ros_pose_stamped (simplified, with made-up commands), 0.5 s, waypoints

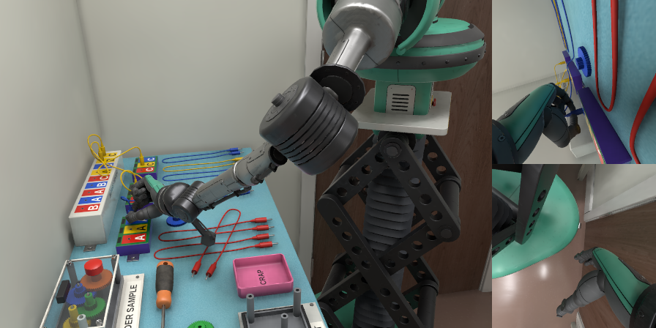R -21 -270 450, -68 -6 -73, 73 -6 -68, 96, tips 15 -12 123, 21 106 124, 4 106 125, -13 107 122, -28 104 102. L 483 370 844, 83 35 -43, -41 91 -5, 0, tips 16 -36 106, 18 -56 109, 6 -45 63, -10 -43 56, -22 -42 51. Base. Camera -103 953 1319, 40 -81 -42, -90 -43 -3
right_pose: {position: {x: -0.0212, y: -0.2703, z: 0.4498}, orientation: {x: -0.670, y: -0.646, z: 0.285, w: 0.232}}
right_gripper: {position: 0.0960}
right_thumb: {thumb_x: 0.0150, thumb_y: -0.0121, thumb_z: 0.1231}
right_index: {index_x: 0.0211, index_y: 0.1057, index_z: 0.1242}
right_middle: {middle_x: 0.0040, middle_y: 0.1064, middle_z: 0.1253}
right_ring: {ring_x: -0.0125, ring_y: 0.1067, ring_z: 0.1216}
right_little: {little_x: -0.0282, little_y: 0.1044, little_z: 0.1022}
left_pose: {position: {x: 0.4832, y: 0.3697, z: 0.8440}, orientation: {x: -0.190, y: 0.824, z: 0.090, w: 0.527}}
left_gripper: {position: 0.0002}
left_thumb: {thumb_x: 0.0157, thumb_y: -0.0357, thumb_z: 0.1058}
left_index: {index_x: 0.0184, index_y: -0.0563, index_z: 0.1086}
left_middle: {middle_x: 0.0062, middle_y: -0.0454, middle_z: 0.0630}
left_ring: {ring_x: -0.0103, ring_y: -0.0426, ring_z: 0.0560}
left_little: {little_x: -0.0216, little_y: -0.0416, little_z: 0.0508}
base: {forward: 0.0000, left: 0.0000, turn_left: 0.000}

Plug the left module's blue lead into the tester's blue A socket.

right_pose: {position: {x: -0.0214, y: -0.2704, z: 0.4497}, orientation: {x: -0.670, y: -0.646, z: 0.284, w: 0.232}}
right_thumb: {thumb_x: 0.0149, thumb_y: -0.0120, thumb_z: 0.1231}
right_index: {index_x: 0.0211, index_y: 0.1056, index_z: 0.1243}
right_middle: {middle_x: 0.0039, middle_y: 0.1063, middle_z: 0.1253}
right_ring: {ring_x: -0.0126, ring_y: 0.1067, ring_z: 0.1216}
left_pose: {position: {x: 0.4442, y: 0.3406, z: 0.8898}, orientation: {x: -0.232, y: 0.866, z: 0.065, w: 0.438}}
left_gripper: {position: 0.0098}
left_thumb: {thumb_x: 0.0168, thumb_y: -0.0300, thumb_z: 0.1068}
left_index: {index_x: 0.0175, index_y: -0.0640, index_z: 0.1073}
left_middle: {middle_x: 0.0062, middle_y: -0.0454, middle_z: 0.0690}
left_ring: {ring_x: -0.0103, ring_y: -0.0406, ring_z: 0.0620}
left_little: {little_x: -0.0216, little_y: -0.0396, little_z: 0.0558}
base: {forward: 0.0001, left: 0.0000, turn_left: 0.000}
